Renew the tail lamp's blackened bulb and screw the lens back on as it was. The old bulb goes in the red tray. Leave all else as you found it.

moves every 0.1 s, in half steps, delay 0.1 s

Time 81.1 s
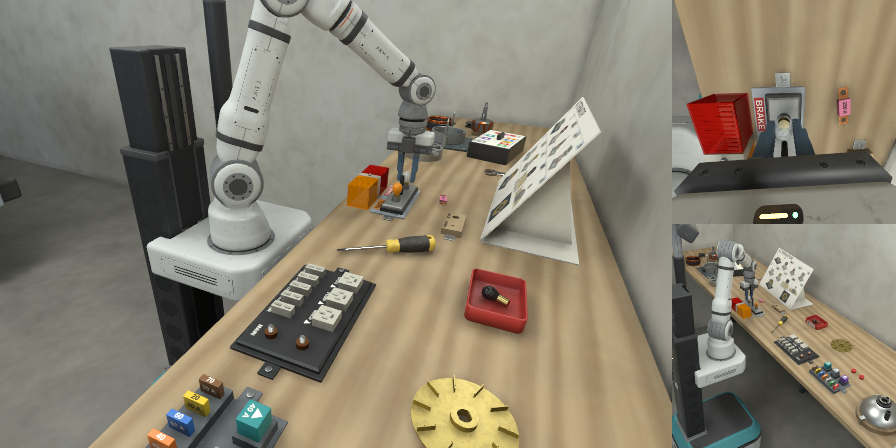C528 R550596498500600500595500468023e474490474

hold
hold
hold
hold
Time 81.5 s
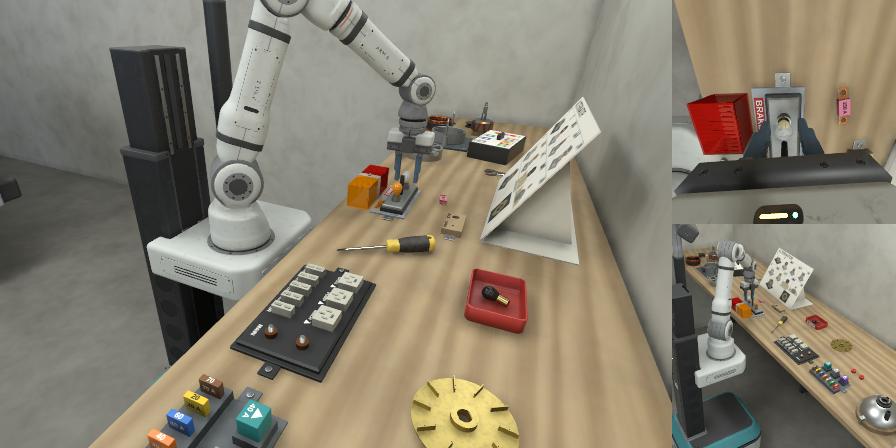C528 R550596498500600500595500468038e474490474

R500494500
R500478500
R499456498
R495436499
R483430498500500500533
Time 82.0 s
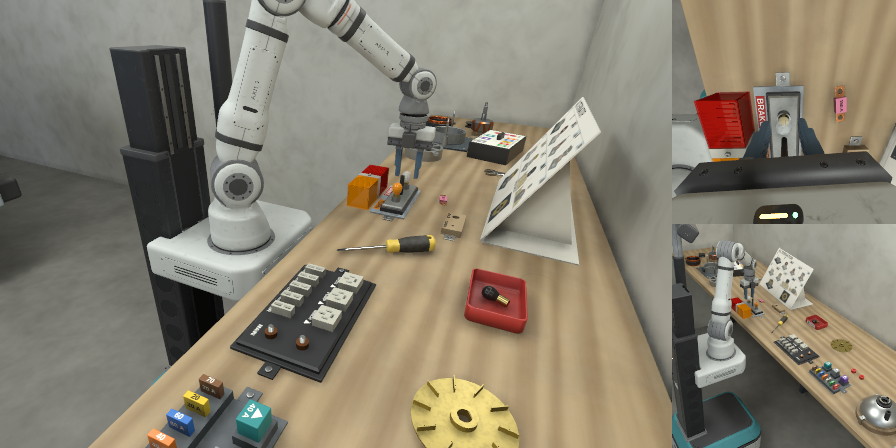C528 R550592498500600500595500468038e472489473

R450446494500504500500
R418474490500506500540
R403504489500506500539
R409526490500506500500
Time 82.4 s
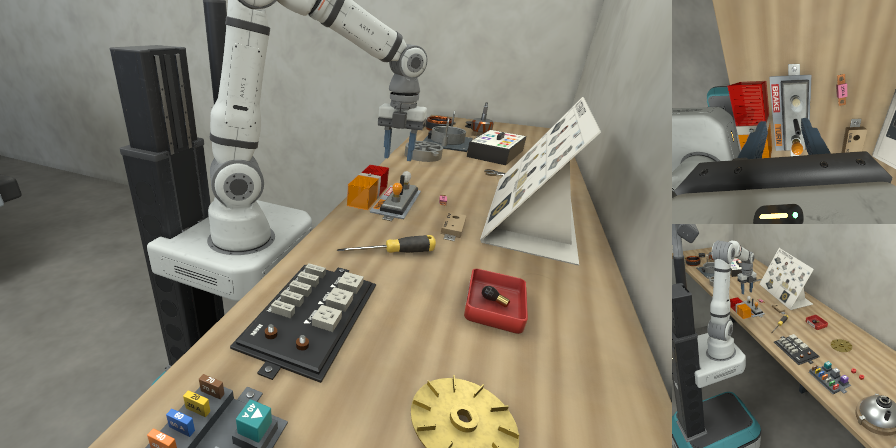C528 R540581497500600500594500466052e459486469

R436532493498506501500
R463524496499504503500
R487514498501502502500
hold
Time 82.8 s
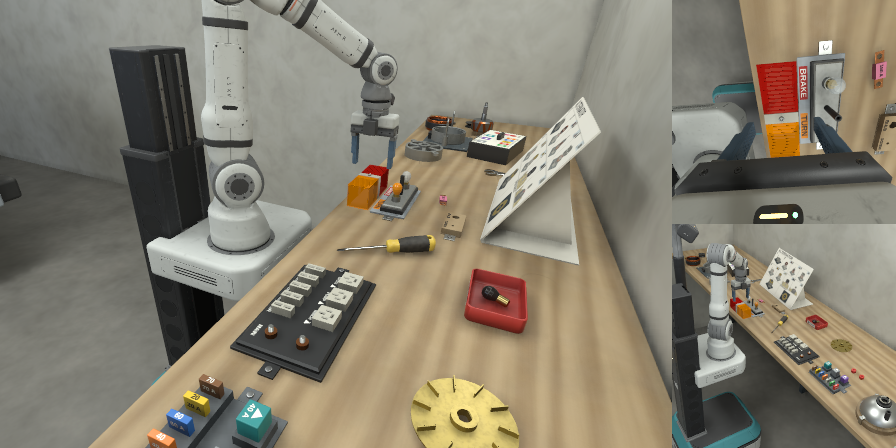C528 R526586496500600500593500463082e448485466

hold
hold
R498514501
R498528501500500500497
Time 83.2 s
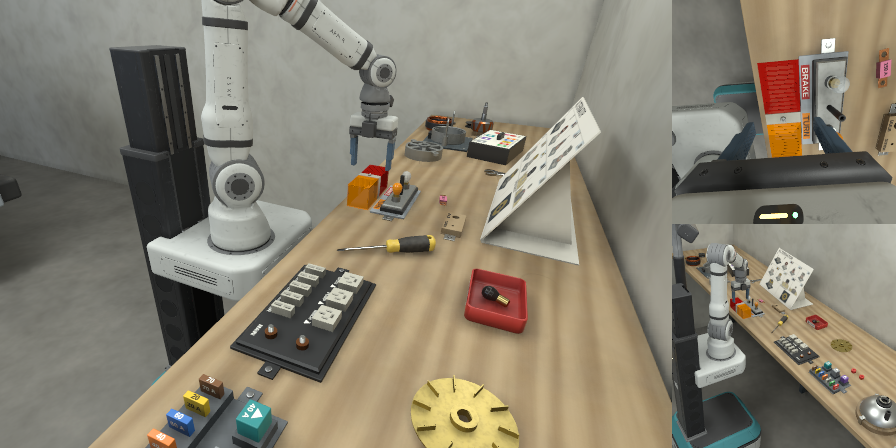C528 R525587496500600500593500462082e448485466

R498546501
R500556500
R500548500500502500497
R500532500
